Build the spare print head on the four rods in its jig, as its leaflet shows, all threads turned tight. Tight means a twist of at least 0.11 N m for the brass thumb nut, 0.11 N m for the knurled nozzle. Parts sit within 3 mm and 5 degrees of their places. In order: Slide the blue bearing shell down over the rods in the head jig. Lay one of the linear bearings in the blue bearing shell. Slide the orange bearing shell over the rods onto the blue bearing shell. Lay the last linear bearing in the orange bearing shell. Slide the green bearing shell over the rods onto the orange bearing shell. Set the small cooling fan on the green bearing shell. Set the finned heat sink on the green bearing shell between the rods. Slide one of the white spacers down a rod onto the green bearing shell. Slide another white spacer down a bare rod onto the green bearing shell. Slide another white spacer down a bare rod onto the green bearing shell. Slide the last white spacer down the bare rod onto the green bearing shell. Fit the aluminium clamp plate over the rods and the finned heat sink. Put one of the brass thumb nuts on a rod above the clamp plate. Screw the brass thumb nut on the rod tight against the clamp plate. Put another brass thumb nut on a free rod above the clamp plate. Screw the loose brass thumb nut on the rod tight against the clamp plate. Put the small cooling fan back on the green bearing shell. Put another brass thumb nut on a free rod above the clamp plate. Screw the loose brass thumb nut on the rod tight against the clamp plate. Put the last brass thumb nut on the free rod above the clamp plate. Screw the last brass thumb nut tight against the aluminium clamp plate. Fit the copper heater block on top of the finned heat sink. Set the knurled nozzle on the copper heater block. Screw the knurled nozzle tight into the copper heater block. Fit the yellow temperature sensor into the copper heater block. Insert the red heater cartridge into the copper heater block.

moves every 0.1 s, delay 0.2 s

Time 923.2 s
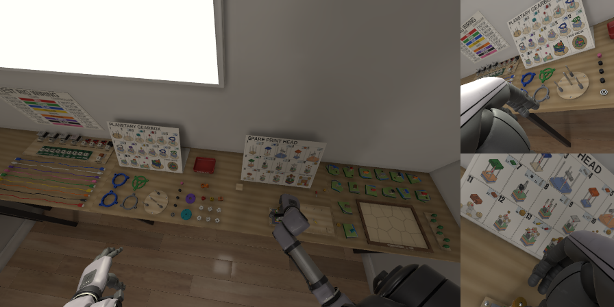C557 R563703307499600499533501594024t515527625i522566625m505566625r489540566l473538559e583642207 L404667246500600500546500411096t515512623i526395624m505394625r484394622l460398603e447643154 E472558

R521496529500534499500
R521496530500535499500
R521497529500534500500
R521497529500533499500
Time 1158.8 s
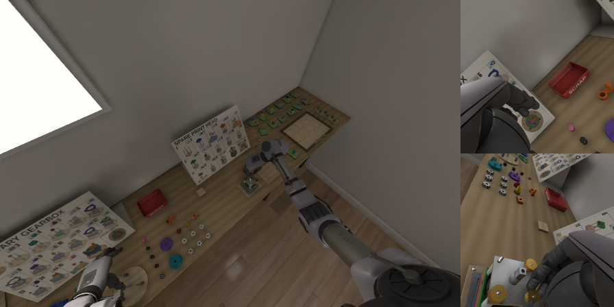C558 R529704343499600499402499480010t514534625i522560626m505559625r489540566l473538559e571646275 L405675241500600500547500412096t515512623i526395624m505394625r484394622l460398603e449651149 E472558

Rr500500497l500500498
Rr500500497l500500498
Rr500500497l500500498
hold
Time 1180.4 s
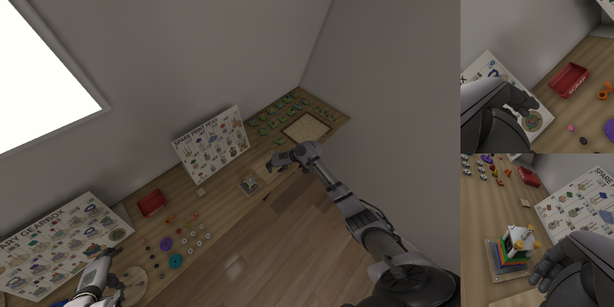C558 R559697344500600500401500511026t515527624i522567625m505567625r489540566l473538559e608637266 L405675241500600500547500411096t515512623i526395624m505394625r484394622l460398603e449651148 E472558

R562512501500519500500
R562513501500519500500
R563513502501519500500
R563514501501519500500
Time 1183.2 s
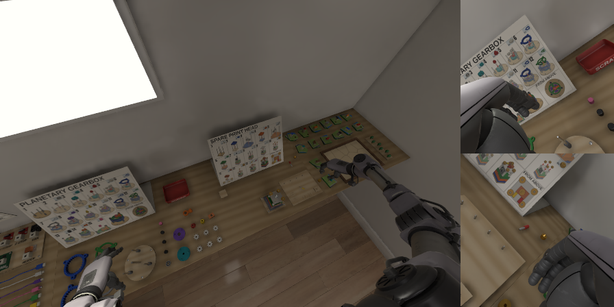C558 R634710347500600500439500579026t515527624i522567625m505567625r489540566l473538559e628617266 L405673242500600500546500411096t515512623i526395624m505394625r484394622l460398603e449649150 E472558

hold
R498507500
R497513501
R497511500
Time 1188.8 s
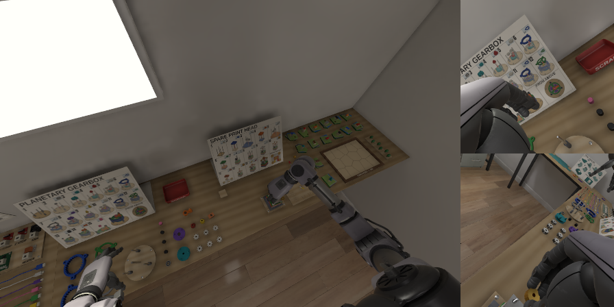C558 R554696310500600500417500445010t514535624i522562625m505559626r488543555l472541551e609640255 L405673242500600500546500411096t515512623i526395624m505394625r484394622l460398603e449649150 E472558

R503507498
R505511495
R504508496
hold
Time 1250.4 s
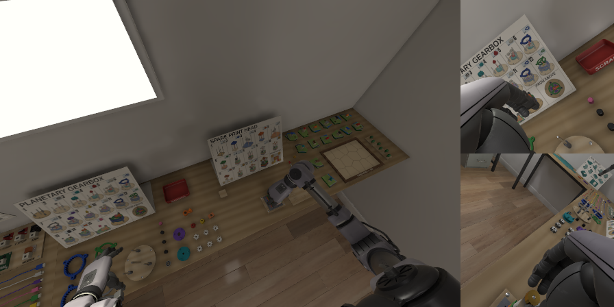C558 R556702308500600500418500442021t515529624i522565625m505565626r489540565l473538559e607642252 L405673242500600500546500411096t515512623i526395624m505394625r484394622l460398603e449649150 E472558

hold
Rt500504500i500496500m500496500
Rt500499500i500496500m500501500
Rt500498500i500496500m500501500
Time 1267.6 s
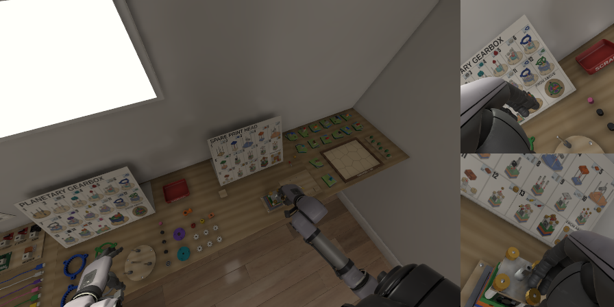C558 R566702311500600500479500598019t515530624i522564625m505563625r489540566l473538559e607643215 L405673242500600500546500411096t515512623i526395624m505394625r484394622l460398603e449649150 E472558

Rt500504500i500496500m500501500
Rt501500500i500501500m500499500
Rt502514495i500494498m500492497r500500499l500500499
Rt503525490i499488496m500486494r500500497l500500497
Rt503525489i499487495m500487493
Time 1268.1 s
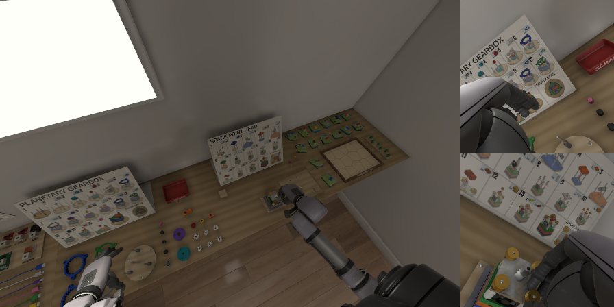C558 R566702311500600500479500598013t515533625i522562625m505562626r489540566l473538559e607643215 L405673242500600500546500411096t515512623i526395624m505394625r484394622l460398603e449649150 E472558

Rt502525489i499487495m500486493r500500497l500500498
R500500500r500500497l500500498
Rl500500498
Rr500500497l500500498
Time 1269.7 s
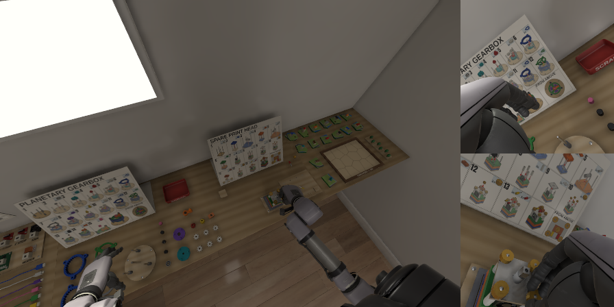C558 R566703311500600500496500600008t513536624i522559624m505560625r488542556l472540552e601645212 L405673242500600500546500411096t515512623i526395624m505394625r484394622l460398603e449649150 E472558

R500500500500510500500
R500500500500511500500
R501500500500510500500t506524490i499490497m500485493r500501499l500501499
R501500500500507500500t507528487i499488495m500483491
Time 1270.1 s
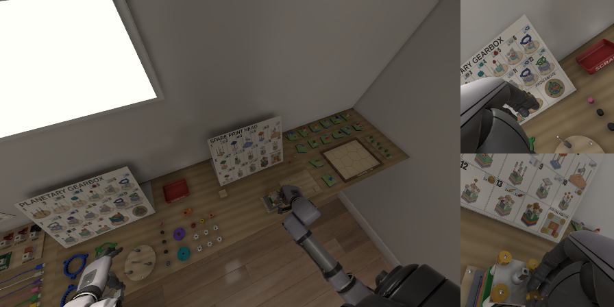C558 R565703311500600500505500600008t512536623i521558624m505560625r488542556l472540552e598647212 L405673242500600500546500411096t515512623i526395624m505394625r484394622l460398603e449649150 E472558

Rt508531484i499486494m500481490
Rt509534482i499485493m500479489
Ri499485494
hold
R500501499500502500500
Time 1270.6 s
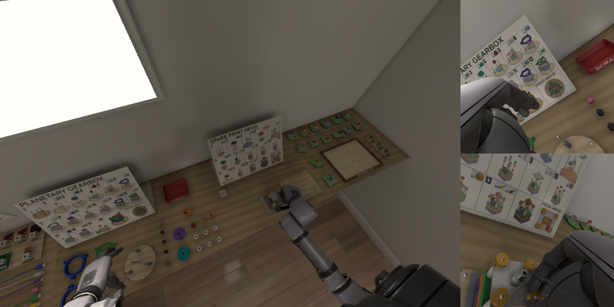C558 R566703311500600501513499599007t512537623i521558624m505560625r488543555l472541551e595648211 L405673242500600500546500411096t515512623i526395624m505394625r484394622l460398603e449649150 E472558

R500501499500505500500
R500501500500505500500
hold
R501500500
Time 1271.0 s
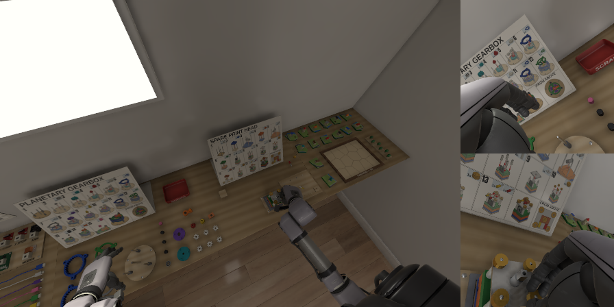C558 R565703311500600501517499599007t512537623i521558624m505561626r488543555l472541551e594648211 L405673242500600500546500411096t515512623i526395624m505394625r484394622l460398603e449649150 E472558

hold
Rt509530486i499487495m500480490
Rt504514495i500494498m500491496
Rt500499500i500500499m500499500
Ri500501500m500501500
hold
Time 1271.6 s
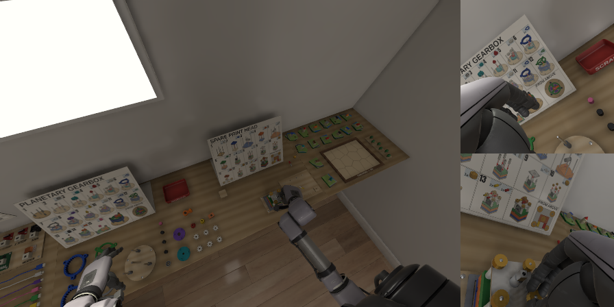C558 R566702311500600501517499598009t512536623i521558625m505561626r488543555l472541551e593648211 L405673242500600500546500411096t515512623i526395624m505394625r484394622l460398603e449649150 E472558

Rt501501499i500501500m500501499
Rt500499500i500502500m500501500
Rt501495500i500505500m500504500r500499502l500499501
Rt502493500i501506500m500504499r500499505l500499504
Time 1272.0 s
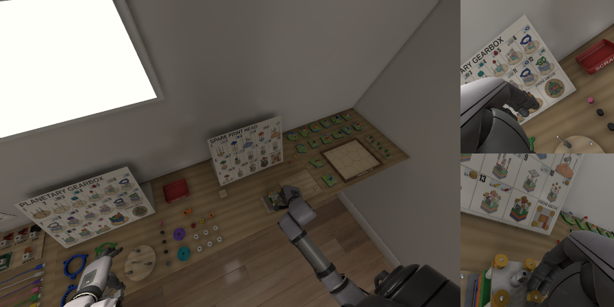C558 R566703311500600501518499598012t512535623i522560625m505563626r488543555l472541551e593648211 L405673242500600500546500411096t515512623i526395624m505394625r484394622l460398603e449649150 E472558

Rt502495501i501506501m500501500r500497506l500499504
Rt502498501i500502501m500499500r500498506l500499505
Ri500499500r500499505l500499504
Rr500500504l500499504
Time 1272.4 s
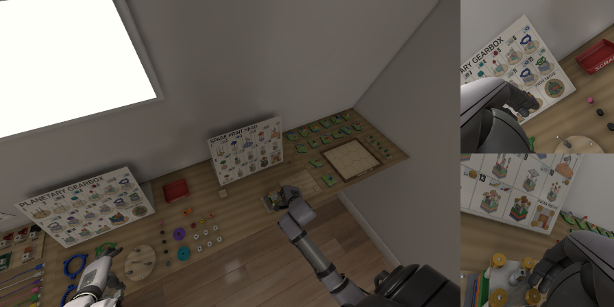C558 R566703311500600501518500598024t514528624i522567625m505566626r489540561l472539554e593648211 L405673242500600500546500411096t515512623i526395624m505394625r484394622l460398603e449649150 E472558

hold
Ri500499500l500499501
hold
R500499500
R500496500
R500493500
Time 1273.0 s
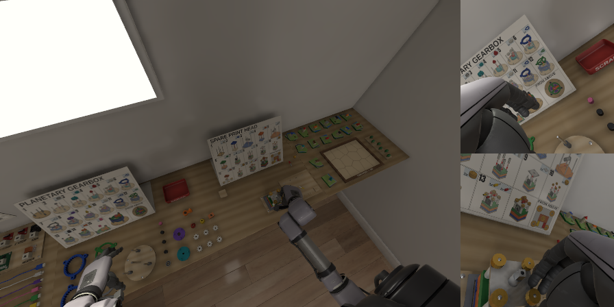C558 R566703311500600501518499598022t515528624i522565625m505566626r489540566l473538559e593648211 L405673242500600500546500411096t515512623i526395624m505394625r484394622l460398603e449649150 E472558

R500490500
R500489500
R500490500
R500493500
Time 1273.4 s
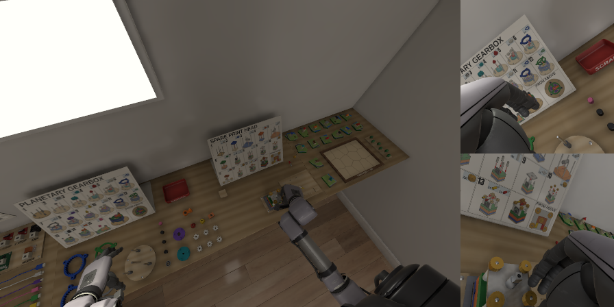C558 R566700311500600501518499598022t515528624i522565625m505566626r489540566l473538559e594648211 L405673242500600500546500411096t515512623i526395624m505394625r484394622l460398603e449649150 E472558

R500497500
hold
hold
R491490505500498500500t500497500i500503500m500502500
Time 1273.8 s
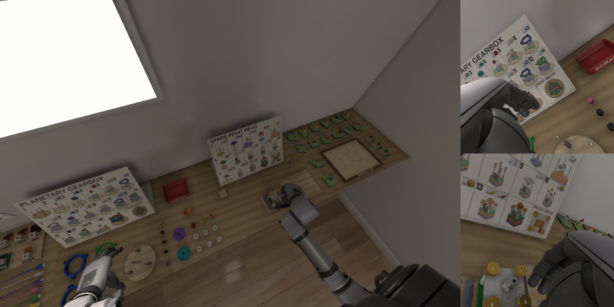C558 R566697311500600501518499598022t515528624i522565625m505566626r489540566l473538559e595648211 L405673242500600500546500411096t515512623i526395624m505394625r484394622l460398603e449649150 E472558

R480483511500495500500t500494500i501506500m500506500
R467491518500492500500
R459505522499490500500
R457517523499489500500
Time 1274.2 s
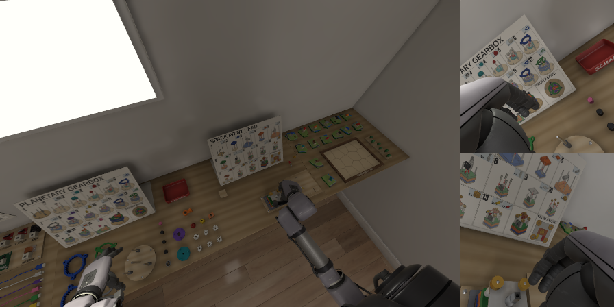C558 R560692314500600501513499599030t515524624i522569625m505569626r489540566l473538559e591650213 L405673243500600500546500411096t515512623i526395624m505394625r484394622l460398603e449649150 E472558

R460523523500489500500
R467528518500491500500
R474529513500494500500
R485525508501497500500
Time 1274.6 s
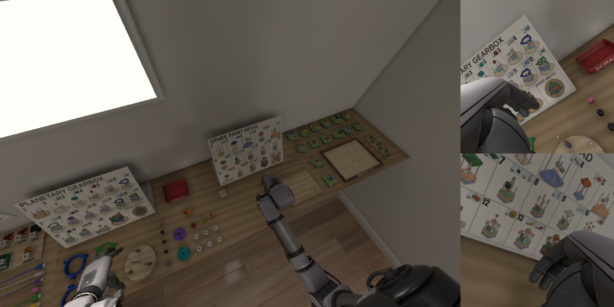C558 R542700324500600500497500600034t515522624i523571625m505571626r489540566l473538559e572655222 L405673242500600500547500411096t515512623i526395624m505394625r484394622l460398603e449649151 E472558

R494519504501498501500
R499511501
R500504500
hold
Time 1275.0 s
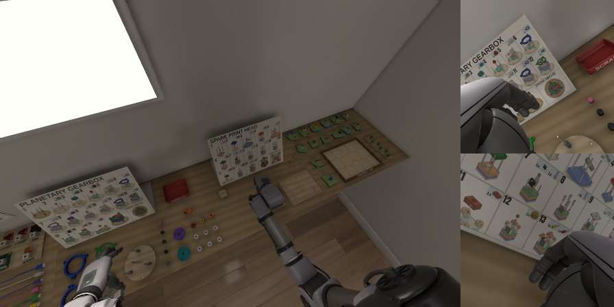C558 R537710327500600500492500600034t515522624i523571625m505571626r489540566l473538559e565656226 L405673242500600500546500411096t515512623i526395624m505394625r484394622l460398603e449649150 E472558

R500500500
hold
B498501507
B494502520
B490504536
B486505549
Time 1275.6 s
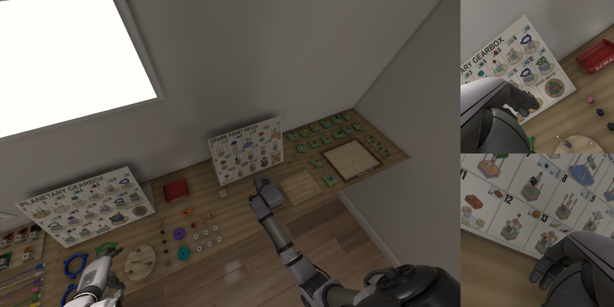C558 R538711322500600500492500600034t515522624i523571625m505571626r489540566l473538559e567657220 L407674236500600500547500412096t515512623i526395624m505394625r484394622l460398603e451650144 E472558

B483505559
B480506567
B479506572
R500500499500500500500 B478506575
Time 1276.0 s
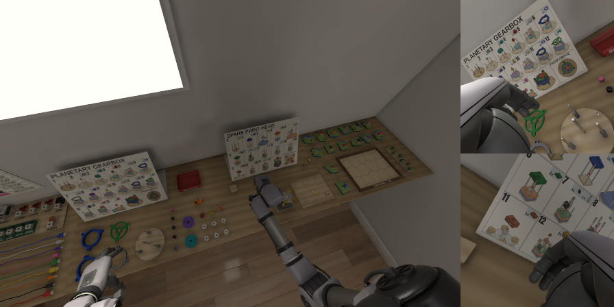C558 R532711327500600500489500599034t515522624i523571625m505571626r489540566l473538559e564657227 L403674239500600500549500413096t515512623i526395624m505394625r484394622l460398603e449650148 E472558

B479506572
B481506567
B483506561
B485505551
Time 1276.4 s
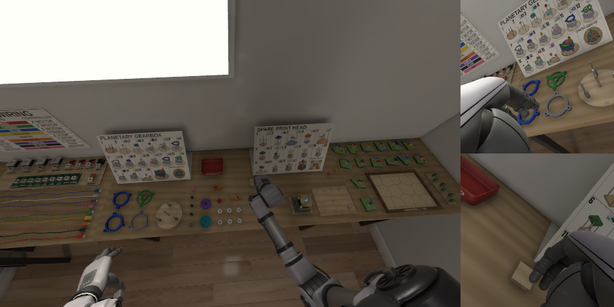C558 R536709327500600500492500600034t515522624i523571625m505571626r489540566l473538559e564655226 L404672242500600500547500412096t515512623i526395624m505394625r484394622l460398603e449648147 E472558

B489503538
B493502524
hold
hold
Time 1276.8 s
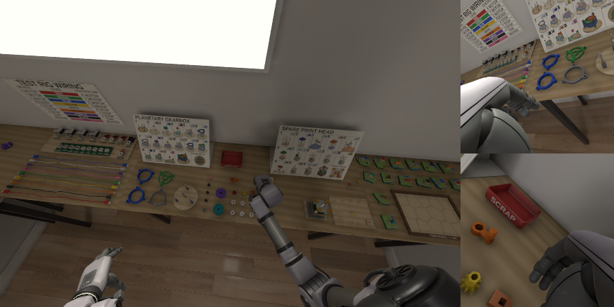C558 R537706329500600500489500599034t515522624i523571625m505571626r489540566l473538559e568652230 L408669241500600500549500413096t515512623i526395624m505394625r484394622l460398603e454645150 E472558

hold
hold
hold
R501507500
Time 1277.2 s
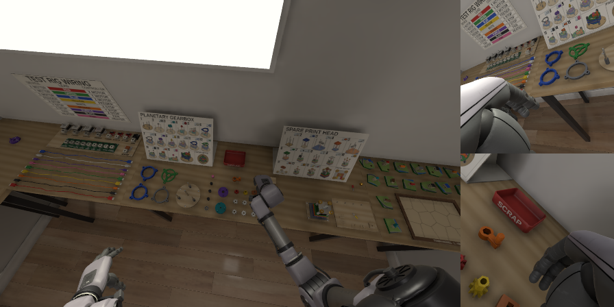C558 R533710326500600500493500600034t515522624i523571625m505571626r489540566l473538559e560656225 L401673244500600500545500411096t515512623i526395624m505394625r484394622l460398603e443649151 E472558

R502513501
R501510501
R500504500
R500501500
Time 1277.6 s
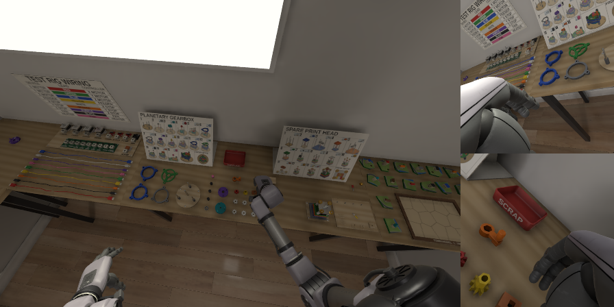C558 R534713326500600500493500600034t515522624i523571625m505571626r489540566l473538559e561656225 L401673243500600500545500411096t515512623i526395624m505394625r484394622l460398603e443649151 E472558

hold
R499503500
R494520499500501500500
R490535498
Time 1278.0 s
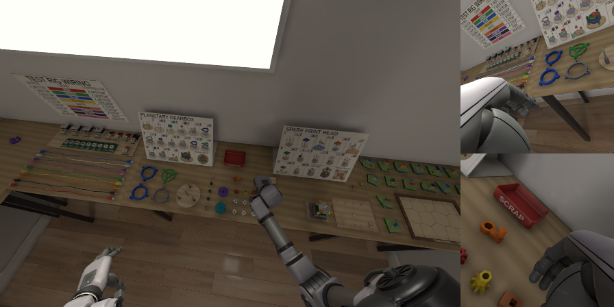C558 R534714327500600500493500600034t515522624i523571625m505571626r489540566l473538559e561656225 L401673243500600500545500411096t515512623i526395624m505394625r484394622l460398603e443649151 E472558

R492527498
R497510499
R500501500
hold
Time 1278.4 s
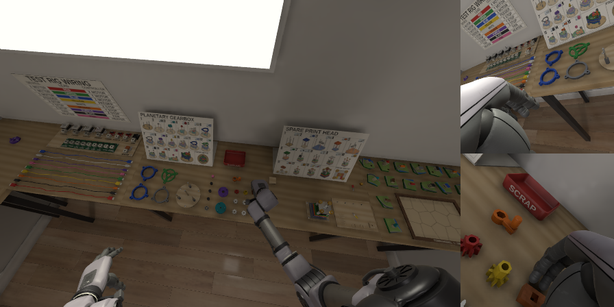C558 R531724326500600500494500600034t515522624i523571625m505571626r489540566l473538559e558656227 L401673243500600500545500411096t515512623i526395624m505394625r484394622l460398603e443649151 E472558

Rt500503500i500499500m500498500
Rt500506500i500496500m500494500
hold
Rt500505500i500496500m500494500
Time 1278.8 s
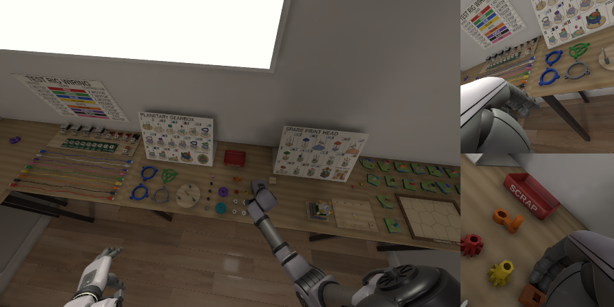C558 R531724326500600500494500600031t515524624i523570625m505570626r489540566l473538559e557656227 L401673243500600500545500411096t515512623i526395624m505394625r484394622l460398603e443649151 E472558

Rt500504500i500496500m500494500
Rt500504500i500496500m500494499
Rt500504500i500496500m500497499
Rt500499500i500496500m500500499
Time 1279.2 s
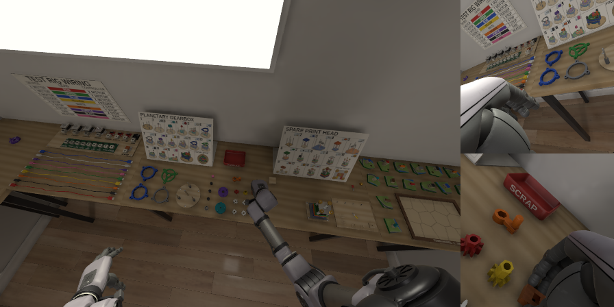C558 R531724326500600500494500600019t515530624i522565625m505563626r489540566l473538559e557656227 L401673243500600500545500411096t515512623i526395624m505394625r484394622l460398603e443649151 E472558

Rt500502499i500501500m500499499
Rt501508498i500499499m500496499r500500499
Rt501514496i500496498m500494498r500500497l500500498
Rt501515495i499493498m500492497
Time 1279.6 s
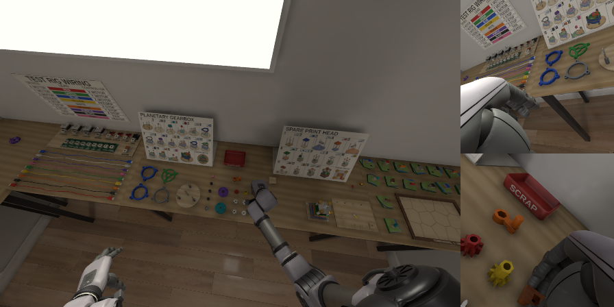C558 R531724326500600500494500600018t515530624i522564625m505562625r489540566l473538559e557656227 L401673243500600500545500411096t515512623i526395624m505394625r484394622l460398603e443649151 E472558

Rt501514496r500500497l500500497
Rr500500497
Rl500500498
Rr500500497l500500498
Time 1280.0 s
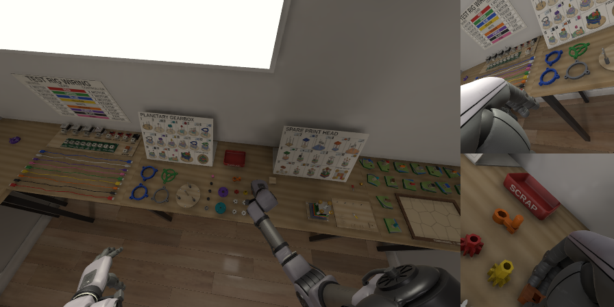C558 R531724326500600500494500600015t515532624i522563625m505562625r489540562l473538556e557656227 L401673243500600500545500411096t515512623i526395624m505394625r484394622l460398603e443649151 E472558

hold
R501498500500499500500r500501497l500501498
R507488498500493500500
R516478495500484500500
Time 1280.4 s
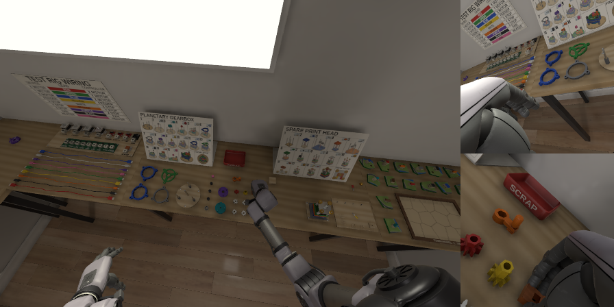C558 R531724326500600500494500600015t515532624i522563625m505562625r489540559l473538554e557656227 L401673243500600500545500411096t515512623i526395624m505394625r484394622l460398603e443649151 E472558

R526476492500474500500r500501499l500501498
R532479490499466500500
R534481490499463500500
R534482490500462500500r500501499l500501499
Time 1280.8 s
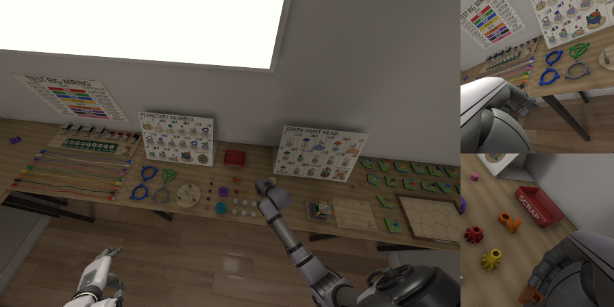C558 R539716323500600500466500594015t515532624i522563625m505562625r488542557l473539552e569655225 L401673243500600500545500411096t515512623i526395624m505394625r484394622l460398603e443649151 E472558

R535483488500461501500
R535484488499462501500
R535485489499463501500
R536485489499463500500
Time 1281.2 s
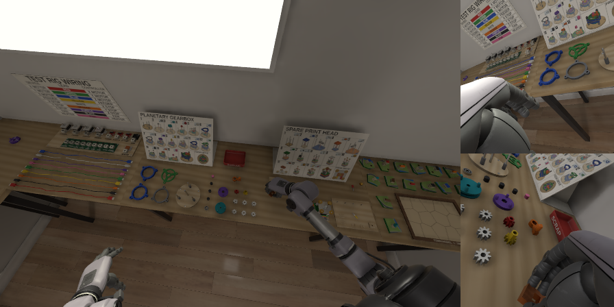C558 R553709318501600501421500562015t515532624i522563625m505562625r488543556l472540550e601645230 L401673243500600500545500411096t515512623i526395624m505394625r484394622l460398603e443649151 E472558

R537486489499462500500
R535486490499463501500
R535486490499463501500
R537486490499462500500
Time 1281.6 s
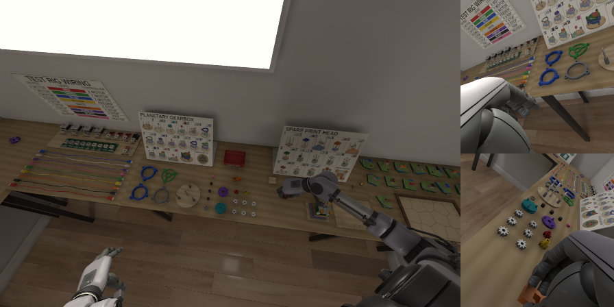C558 R568703313501600501401501511015t515532624i522563625m505562625r488543556l472540550e625624245 L401673243500600500545500411096t515512623i526395624m505394625r484394622l460398603e443649151 E472558

R537486490499462500500
R536487490499462500500
R536488490499462500500
R536489490499462499500
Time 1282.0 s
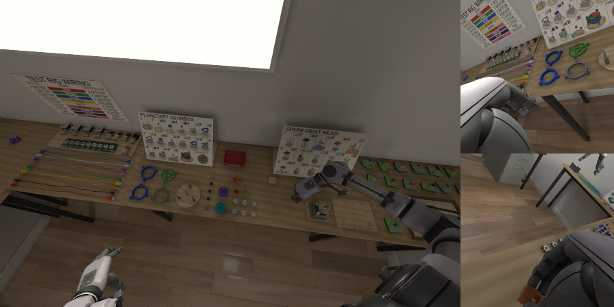C558 R583697308500600501410500457015t515532624i522563625m505562625r488543556l472540550e631610256 L401673243500600500545500411096t515512623i526395624m505394625r484394622l460398603e443649151 E472558

R536489490499463499500
R536490490499464499500
R533493491499467499500
R529495492500470499500
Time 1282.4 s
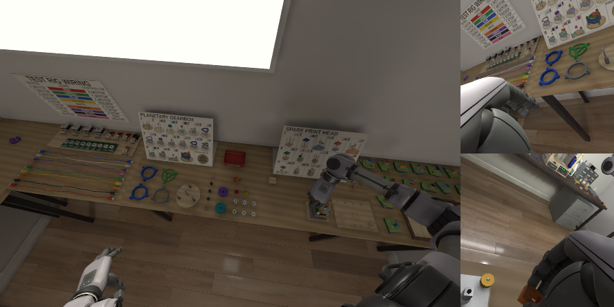C558 R597692303499600500446500416015t515532624i522563625m505562625r488543556l472540550e632606260 L401673243500600500545500411096t515512623i526395624m505394625r484394622l460398603e443649151 E472558

R521500494500479499500
R514504496500487499500
R507504498500493499500
hold
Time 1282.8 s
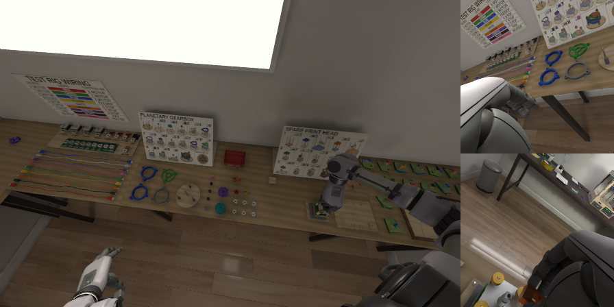C558 R608691300500600500481500402015t515532624i522563625m505562625r488543556l472540550e633603260 L401673243500600500545500411096t515512623i526395624m505394625r484394622l460398603e443649151 E472558

R501500500
hold
R500500500
hold
R501500501499500501500
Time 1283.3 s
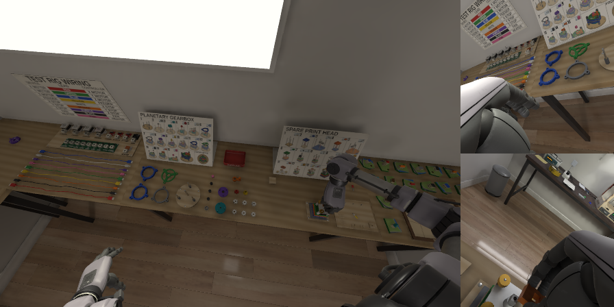C558 R609692299500600500485500401015t515532624i522563625m505562625r488543556l472540550e633605259 L401673243500600500545500411096t515512623i526395624m505394625r484394622l460398603e443649151 E472558

R504501501496499505500
R507502502494498508500
R509503503491497511500
R511503504490497513500
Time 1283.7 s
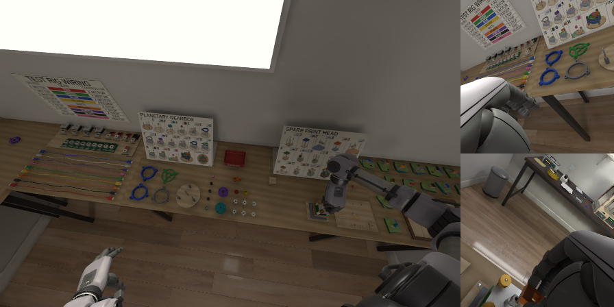C558 R610692299497600498485497401015t515532624i522563625m505562625r488543556l472540550e632606259 L401673243500600500545500411096t515512623i526395624m505394625r484394622l460398603e443649151 E472558

R510503503490497513500
R509502501492497511500
R504502499496498507500
hold
